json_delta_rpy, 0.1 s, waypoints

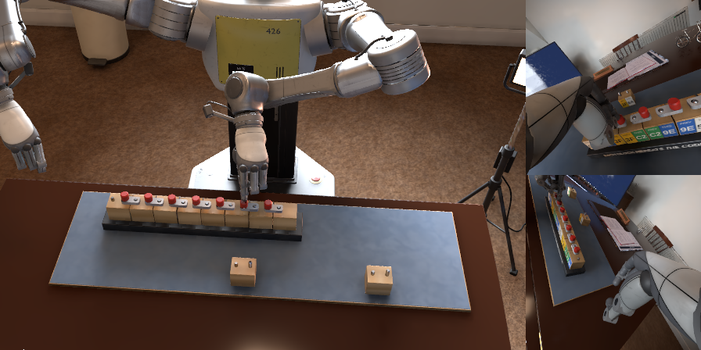R 558 -449 181, 0 0 -100, 76 65 0, 16, tips 16 28 123, 17 74 124, 6 47 80, -11 43 71. L 551 4 112, 31 -1 -95, -91 -28 -29, 0, tips 22 -47 87, 18 -54 135, 7 -47 80, -11 -43 72. Base. Camera 1442 102 1116, -69 -5 -72, -7 100 1

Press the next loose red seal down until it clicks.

{"right": {"position": {"x": 1.5, "y": -0.4, "z": -0.5}, "rotation": {"roll": 0.0, "pitch": 0.1, "yaw": 0.0}, "grip": 0.16, "thumb": {"thumb_x": -0.2, "thumb_y": -0.3, "thumb_z": -0.5}, "index": {"index_x": 0.0, "index_y": -0.2, "index_z": -0.6}, "middle": {"middle_x": -0.1, "middle_y": 0.1, "middle_z": -0.9}, "ring": {"ring_x": 0.0, "ring_y": 0.0, "ring_z": 0.1}}, "left": {"position": {"x": 1.8, "y": -24.0, "z": 13.0}, "rotation": {"roll": 0.1, "pitch": 1.2, "yaw": 0.6}, "thumb": {"thumb_x": 0.5, "thumb_y": 0.0, "thumb_z": 0.0}, "index": {"index_x": 0.2, "index_y": 3.4, "index_z": -1.1}, "middle": {"middle_x": 0.2, "middle_y": -0.5, "middle_z": 0.9}, "ring": {"ring_x": 0.0, "ring_y": 0.0, "ring_z": -0.1}}, "base": {"forward": 0.3, "left": -0.1, "turn_left": 0.0}}
